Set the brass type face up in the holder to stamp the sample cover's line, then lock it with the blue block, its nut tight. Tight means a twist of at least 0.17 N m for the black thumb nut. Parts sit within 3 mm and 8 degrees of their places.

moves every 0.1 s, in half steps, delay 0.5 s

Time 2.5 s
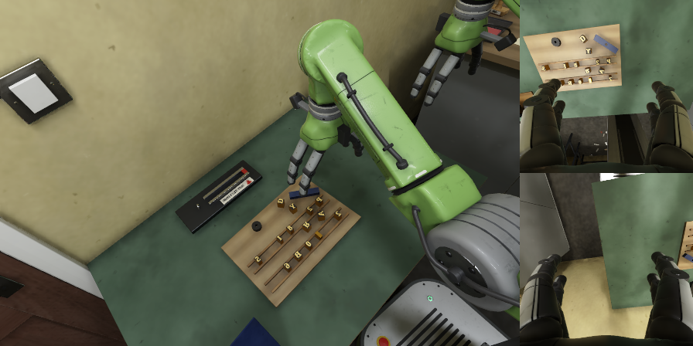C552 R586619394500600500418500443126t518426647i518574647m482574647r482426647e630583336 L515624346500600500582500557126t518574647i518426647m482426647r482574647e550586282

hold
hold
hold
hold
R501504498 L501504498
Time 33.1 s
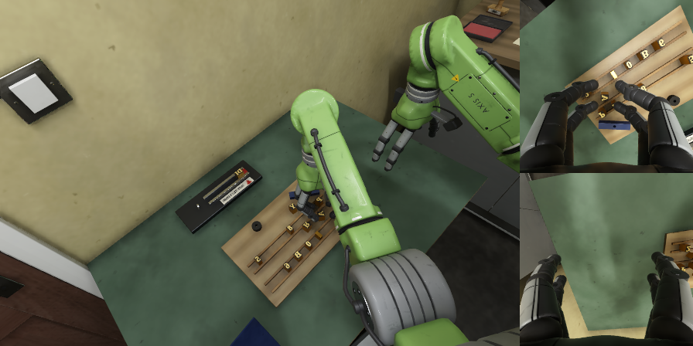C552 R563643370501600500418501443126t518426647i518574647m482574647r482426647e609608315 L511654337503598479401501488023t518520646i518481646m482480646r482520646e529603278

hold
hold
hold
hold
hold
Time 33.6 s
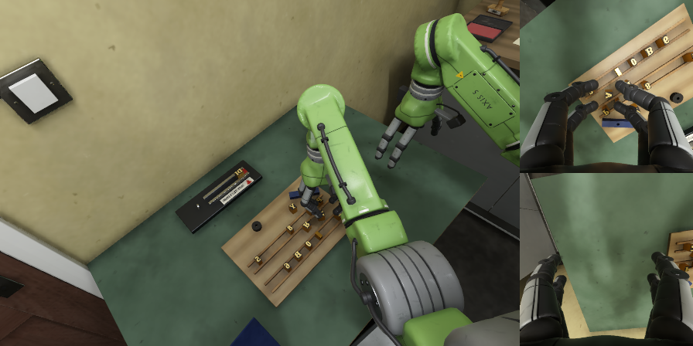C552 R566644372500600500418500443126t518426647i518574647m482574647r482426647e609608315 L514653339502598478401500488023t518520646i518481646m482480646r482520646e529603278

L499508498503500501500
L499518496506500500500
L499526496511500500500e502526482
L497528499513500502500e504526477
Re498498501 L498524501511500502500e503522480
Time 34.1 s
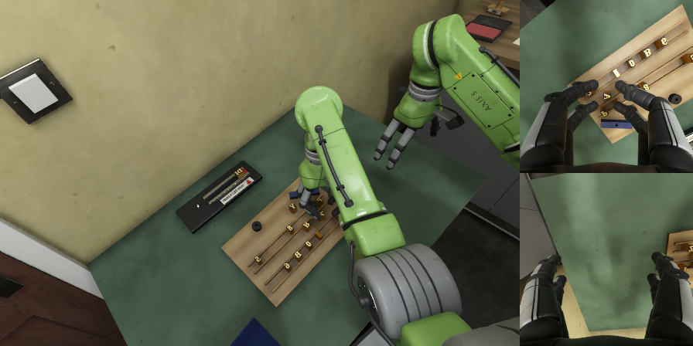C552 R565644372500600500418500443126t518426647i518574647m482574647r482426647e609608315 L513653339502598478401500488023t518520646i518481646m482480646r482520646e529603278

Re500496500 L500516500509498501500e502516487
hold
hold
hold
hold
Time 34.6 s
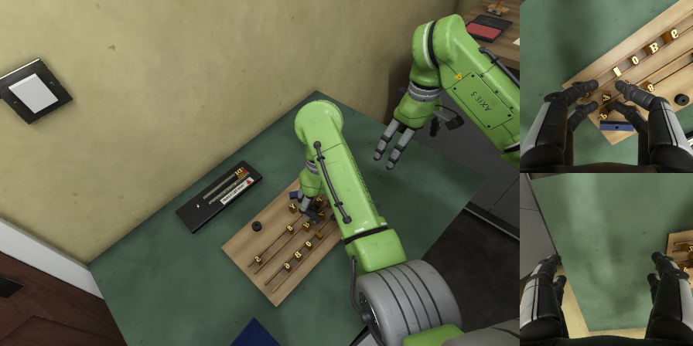C552 R565644372500600500418500443126t518426647i518574647m482574647r482426647e609608315 L513659339502599486401500488023t518520646i518481646m482480646r482520646e530608275

hold
L499500496
hold
hold
L501500497
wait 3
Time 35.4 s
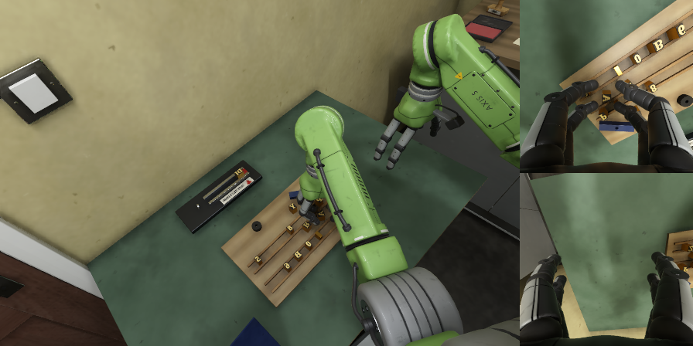C552 R565643372500600500418500443126t518426647i518574647m482574647r482426647e609608314 L513661339502599488401500487023t518520646i518481646m482480646r482520646e530610273

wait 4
L501502497489502500500i500501500m500501500r500499500
L501508496480504499500t500496499i500507498m500507498r500493498
L501512497484502497500t500499500i500501500m500502500r500498500
L502516499t500497500i500504499m500505499r500496499
L501518497t500501501i500498501m500498501r500502501
L501516497
L501510496
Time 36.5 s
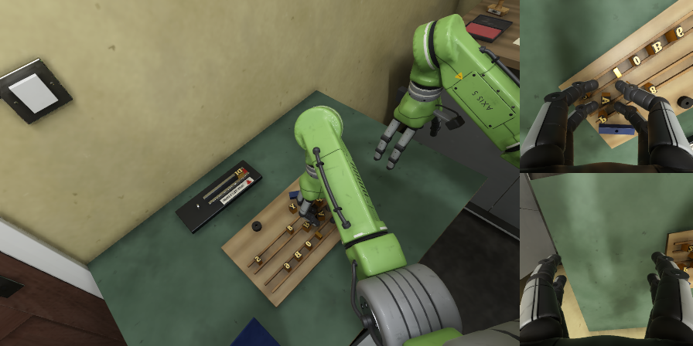C552 R565643372500600500418500443126t518426647i518574647m482574647r482426647e609608315 L513661339502599483401500488022t518519646i518481646m482481646r482519646e530609274

L501504497
hold
L500500500
hold
hold
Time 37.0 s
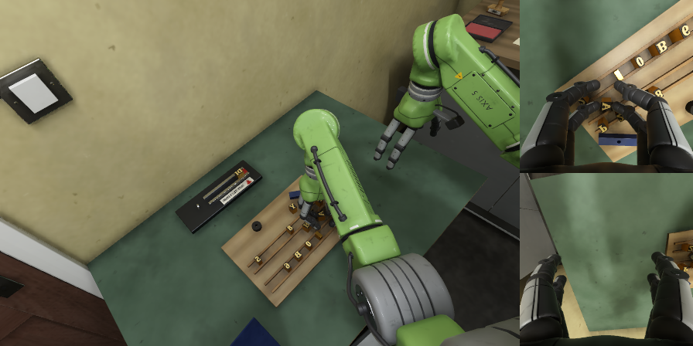C552 R565643372500600500418500443126t518426647i518574647m482574647r482426647e609608314 L513666338503598478401500488019t518518647i518483646m482483646r482517646e529609277

Lt500497500i500502500m500503500r500498500
Lt500495500i500505500m500505500r500495500
Lt500495500
Lt500495500i500505500m500505500r500498500
Lt500495500i500505500m500500499r500501500
Lt500495500i500505500m500500499
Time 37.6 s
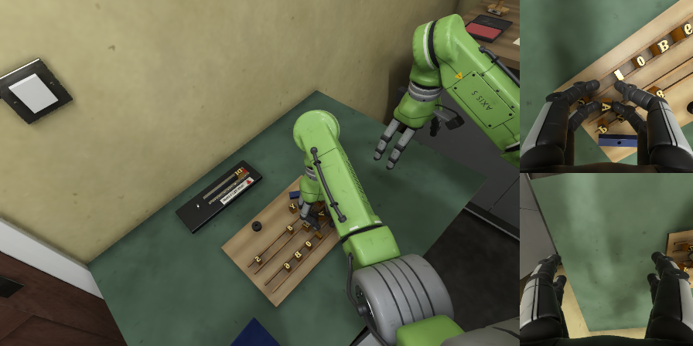C552 R565643372500600500418500443126t518426647i518574647m482574647r482426647e609608314 L513666339503598478401500488019t518518647i518483646m482482647r482518646e529610277

Lt500495500i500505500
Lt500495500i500505500
Lt500499499i500502499m500502499r500496499
Lt500495497i500508496m500509497r500490496
Lt500491495i500514492m500516494r500483493
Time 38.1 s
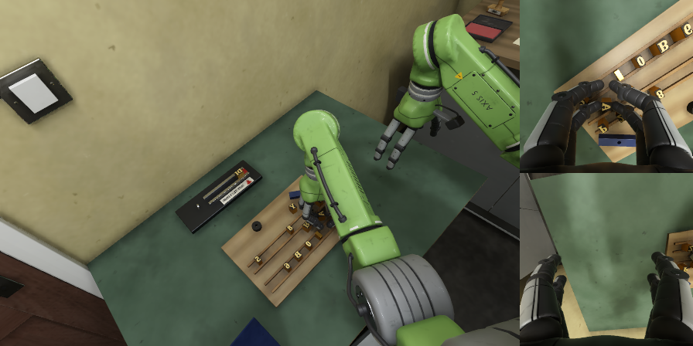C552 R565643372500600500418500443126t518426647i518574647m482574647r482426647e609608314 L513666339503598479401500488006t518511647i518489647m482485647r482516647e529610277

Lt500488493i500518490m500520491r500480491
Li500517491m500519492
hold
Lt500489495
L501490497
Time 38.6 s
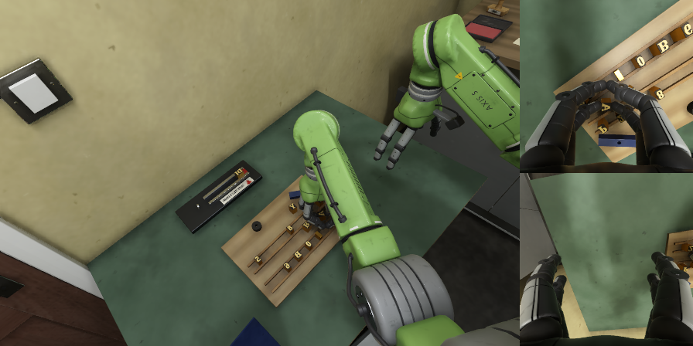C552 R565643372500600500418500443126t518426647i518574647m482574647r482426647e609608314 L513666339503598478401500488000t518506646i518493646m482485646r482515647e529610277

L499476498
L496458501500502500500
L486446507500506500500
L465448519500518500500
L438458533500530500500
L410476550498542501500
L389490562501550502500
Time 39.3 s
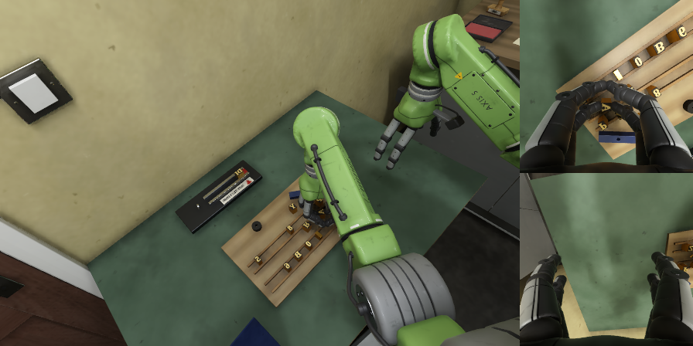C552 R565643372500600500418500443126t518426647i518574647m482574647r482426647e609608314 L513663339503598479401500488000t518505645i518494645m482487646r482514646e529609277

L377498571501556502500
L375498571503558501500
L376498573503560501500
L377502571505558502500
L390506566505552502500
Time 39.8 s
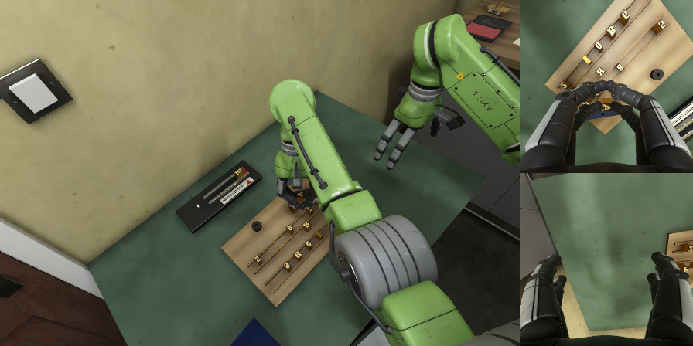C552 R565643372500600500418500443126t518426647i518574647m482574647r482426647e609608314 L500653346499597478400501509000t518505645i518494645m482487646r482514646e524599286

L407512555505544502500
L434514541505532502500
L460512525505520502500
L483508511
L496506501503504501500
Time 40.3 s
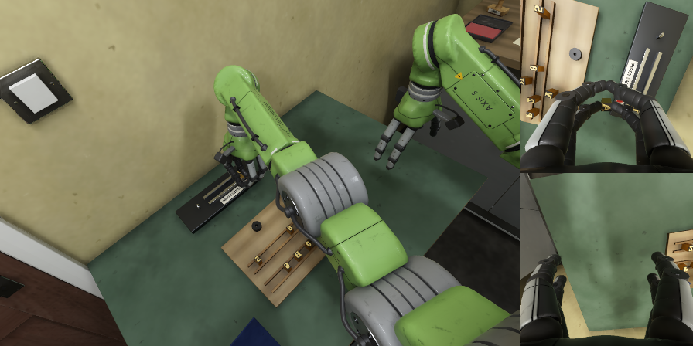C552 R565643372500600500418500443126t518426647i518574647m482574647r482426647e609608314 L467654364489597480418502557000t518505645i518494645m482487646r482514646e508590307

hold
hold
hold
L501498497
hold
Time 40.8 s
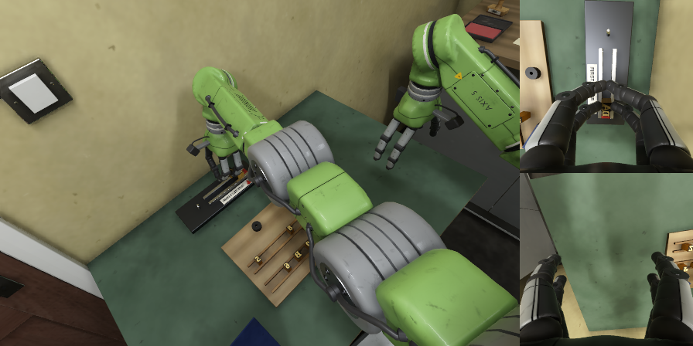C552 R565643372500600500418500443126t518426647i518574647m482574647r482426647e609608314 L451657374484598485434501575000t518505645i518494645m482487646r482514646e498583316

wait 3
L503508497501502502500
L506520498503504501500
L506526498
L503522497500502500500
L501518497
L503514497
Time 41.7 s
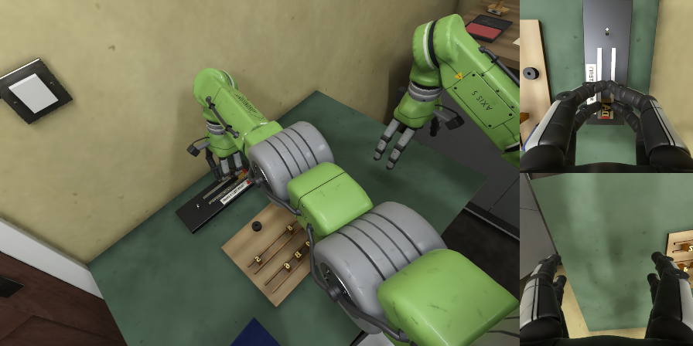C552 R565643372500600500418500443126t518426647i518574647m482574647r482426647e609608314 L451657374484598485435500576000t518505645i518494645m482487646r482514646e498583316

L504506501
L509500501
L509496501
hold
hold
